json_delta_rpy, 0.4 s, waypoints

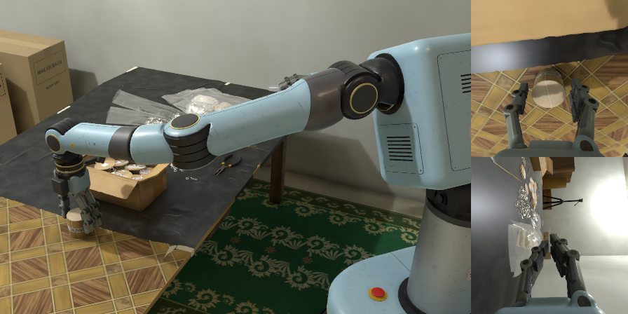R 760 88 547, 23 97 -5, 3 5 100, 3. L 380 800 455, -1 0 -100, -81 -59 1, 75. Camera -774 849 1269, 81 -32 -50, -36 -93 1

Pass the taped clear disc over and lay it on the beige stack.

{"right": {"position": {"x": 0.0, "y": -0.1, "z": -0.1}, "rotation": {"roll": 0.0, "pitch": 0.1, "yaw": 0.0}, "grip": 0.00}, "left": {"position": {"x": 0.7, "y": -0.1, "z": 0.2}, "rotation": {"roll": 0.1, "pitch": 0.0, "yaw": 0.0}, "grip": 0.48}}
